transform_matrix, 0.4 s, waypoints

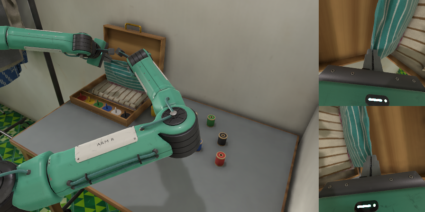R 752 -293 155, 76 30 -58, 63 -13 76, 2. L 790 -111 153, 77 -4 -64, -63 13 -76, 2. Base. Camera -118 -672 676, 75 26 -61, 33 -95 0
right matrix: -0.153 0.633 0.759 0.752 0.944 -0.133 0.301 -0.293 0.291 0.763 -0.577 0.155; gripper: 0.002
left matrix: -0.110 -0.632 0.767 0.790 -0.991 0.127 -0.037 -0.111 -0.074 -0.765 -0.640 0.153; gripper: 0.002
base: 0.000 0.000 0.000

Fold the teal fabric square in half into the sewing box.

right matrix: -0.137 0.674 0.726 0.746 0.941 -0.141 0.308 -0.292 0.310 0.726 -0.614 0.137
left matrix: -0.124 -0.675 0.728 0.784 -0.989 0.145 -0.034 -0.109 -0.082 -0.724 -0.685 0.135; gripper: 0.001
base: 0.000 0.000 0.001
